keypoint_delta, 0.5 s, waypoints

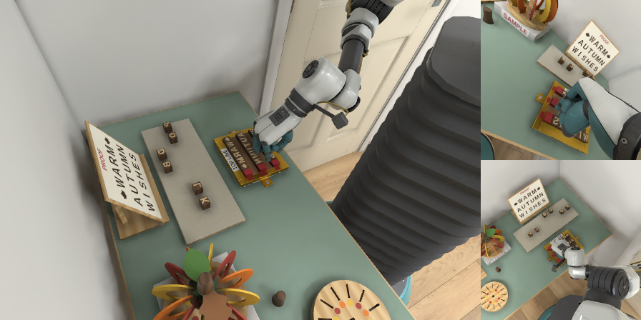R 113 546 457, 0 100 0, -89 0 -45, 0, tips 21 44 80, 17 48 125, 6 44 74, -10 40 66, -22 39 60. Base. Camera 597, 6 78 63, 100 -8 0

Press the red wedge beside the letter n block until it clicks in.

R486499492499500500499500500t500500500i500500501m500500500r500500500l500500500 B500500500
